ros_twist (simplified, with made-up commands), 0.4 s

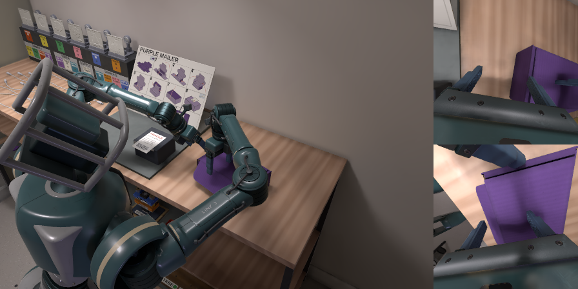R 505 -22 957, -6 0 -100, 100 1 -6, 87. L 541 124 940, 51 -23 -83, -2 -97 25, 97. Base. Camera -134 -613 1726, 57 54 -61, 70 -71 2

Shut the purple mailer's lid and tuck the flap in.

right_twist: {linear: {x: -0.035, y: -0.001, z: 0.087}, angular: {x: 0.00, y: -0.59, z: -0.02}}
right_gripper: {position: 0.072}
left_twist: {linear: {x: 0.000, y: 0.000, z: 0.000}, angular: {x: 0.00, y: 0.00, z: 0.00}}
left_gripper: {position: 0.097}
cmd_vel: {linear: {x: 0.000, y: 0.000}, angular: {z: 0.000}}
